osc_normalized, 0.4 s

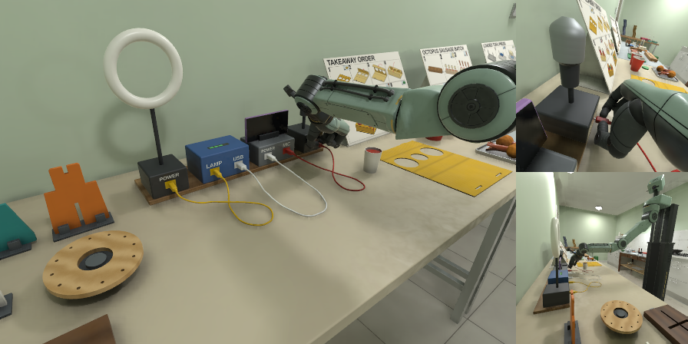R 827 -143 32, 41 -8 -91, -7 -100 5, 0, tips 20 42 128, 25 67 131, 8 54 76, -13 51 67. Camera 228 492 378, 74 -50 -45, -57 -82 -1

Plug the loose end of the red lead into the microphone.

[0.044, 0.003, -0.002, 0.000, 0.000, -0.016, 1.00, 0.000, 0.000, 0.000, 0.000, 0.000, 0.000, 0.000, 0.000, 0.000, 0.000, 0.000, 0.000]
